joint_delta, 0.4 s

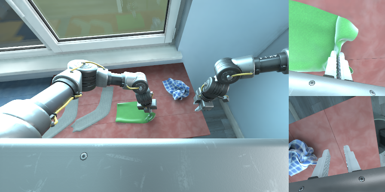R joints 88 43 -125 121 -58 -19 72, 389 -304 921, 0 0 -100, -100 0 0, 32. L joints 64 1 -107 84 -59 -22 -15, 403 -36 823, -1 -18 -98, -5 -98 18, 4. Torso joints 871. Base. Head 0 61. Camera 115 -4 1549, 48 0 -88, 0 -100 0

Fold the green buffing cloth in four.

R499504499498503500494500 L447753531643756585281502 B500500500 E500500
